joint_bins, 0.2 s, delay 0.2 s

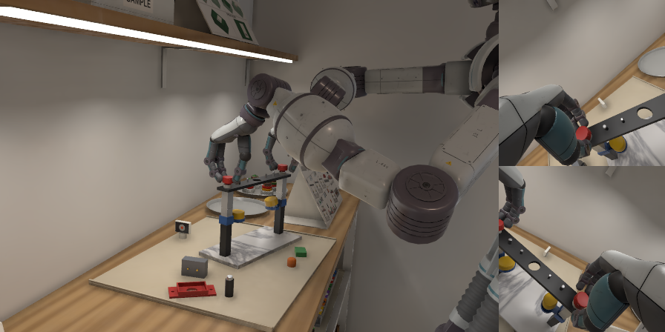R joints 98 23 -95 114 48 -93 101, 618 77 1058, -1 0 -100, 99 -17 -1, 39, tips 21 29 153, 34 87 155, 9 88 154. L joints 48 48 -24 108 48 -82 19, 707 321 1061, 0 2 -100, -98 21 1, 23, tips 22 -36 153, 33 -79 154, 9 -79 154. Torso joints 545. Base. Camera 303 1468 1327, 28 -94 -19, -95 -30 5

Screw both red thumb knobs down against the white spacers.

128 128 128 128 128 128 128 83 128 128 128 128 128 128 128 128 128 136 126 125 110 164 122 65 16 128 128 128 128 128 128 128 128 128 128 128 128 128
